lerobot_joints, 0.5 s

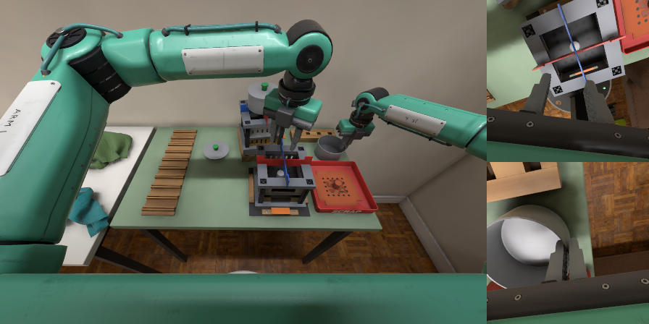R joints 87 55 -98 83 -91 79 -152, 652 -416 48, 0 0 -100, -1 -100 0, 4. L joints 103 5 -86 97 104 -93 61, 465 -105 255, 0 0 -100, -53 -85 0, 44. Torso joints 566. Base. Head 0 50. Camera 133 -3 572, 64 0 -77, 0 -100 0
{"right_j1.pos": 87.0, "right_j2.pos": 54.9, "right_j3.pos": -98.2, "right_j4.pos": 82.5, "right_j5.pos": -90.7, "right_j6.pos": 78.8, "right_j7.pos": -151.6, "right_grip.pos": 4, "left_j1.pos": 103.3, "left_j2.pos": 5.1, "left_j3.pos": -86.1, "left_j4.pos": 97.2, "left_j5.pos": 103.7, "left_j6.pos": -93.5, "left_j7.pos": 60.9, "left_grip.pos": 40, "t1.pos": 565.8, "forward.pos": 0.0, "left.pos": 0.0, "turn_left.pos": 0.0, "pan.pos": -0.1, "tilt.pos": 50.1}

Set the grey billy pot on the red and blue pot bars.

{"right_j1.pos": 87.0, "right_j2.pos": 55.0, "right_j3.pos": -98.2, "right_j4.pos": 82.6, "right_j5.pos": -90.7, "right_j6.pos": 78.7, "right_j7.pos": -151.5, "right_grip.pos": 0, "left_j1.pos": 96.6, "left_j2.pos": 2.5, "left_j3.pos": -91.6, "left_j4.pos": 95.7, "left_j5.pos": 96.0, "left_j6.pos": -88.0, "left_j7.pos": 47.0, "left_grip.pos": 40, "t1.pos": 565.5, "forward.pos": 0.1, "left.pos": -0.1, "turn_left.pos": 0.0, "pan.pos": 0.0, "tilt.pos": 50.1}
